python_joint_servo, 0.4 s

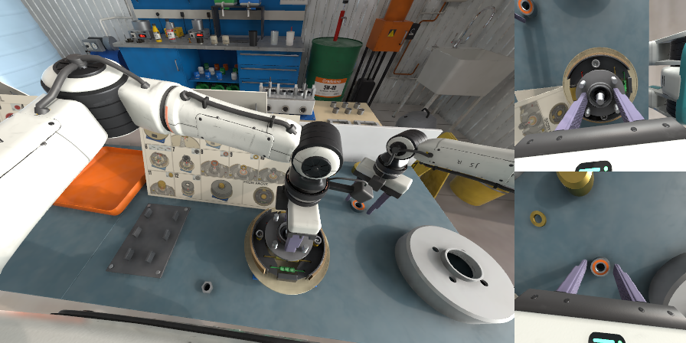R joints 88 48 -107 83 -89 71 -105, 514 -312 23, 0 0 -100, -64 -77 0, 64. L joints 98 4 -98 104 96 -81 8, 335 -51 129, 0 0 -100, -100 0 0, 64. Torso joints 369. Base. Head 6 47. Camera 149 9 538, 68 7 -73, 11 -99 0
right.servo_j([1.529, 0.838, -1.870, 1.450, -1.559, 1.241, -1.832])
right.gripper.move(0.064)
left.servo_j([1.711, 0.075, -1.715, 1.808, 1.677, -1.410, 0.146])
left.gripper.move(0.064)
torso.move(0.369)
base.move(0.000, 0.000, 0.000)
head.move(0.109, 0.820)

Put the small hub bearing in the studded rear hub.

right.servo_j([1.529, 0.836, -1.869, 1.445, -1.558, 1.243, -1.835])
right.gripper.move(0.005)
left.servo_j([1.703, 0.073, -1.724, 1.809, 1.667, -1.401, 0.149])
left.gripper.move(0.079)
